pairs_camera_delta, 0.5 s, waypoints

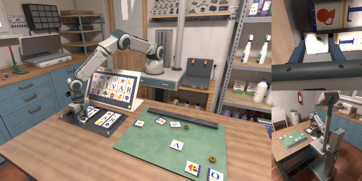R -313 168 868, 3 91 42, 45 -39 80, 49. Base. Camera 531, -3 -90 -43

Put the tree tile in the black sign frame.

position x=+2 y=-2 z=+4 rotation rx=+0.1 ry=+0.0 rz=-0.1 grip=+10 | base forward=+0 left=+0 turn_left=+0.0
